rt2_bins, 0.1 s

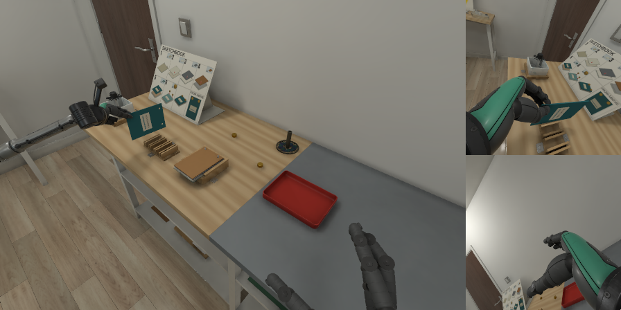R 401 -453 349, 62 78 11, 68 -60 42, 96, tips 15 -12 123, 21 106 124, 4 106 125, -13 107 122, -28 104 102. L 743 297 171, 76 -20 -61, -23 -97 3, 0, tips 15 -41 124, 24 -54 126, 6 -54 124, -10 -41 57, -21 -40 52. Base. Camera 219 -438 638, 68 37 -63, 48 -88 -1

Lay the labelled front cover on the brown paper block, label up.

0 128 128 128 128 128 128 0 128 128 128 128 128 128 128 128 128 128 128 128 128 128 128 126 127 142 116 131 130 255 128 128 128 128 128 128 128 128 128 128 128 128 128 128 128 128 128 128
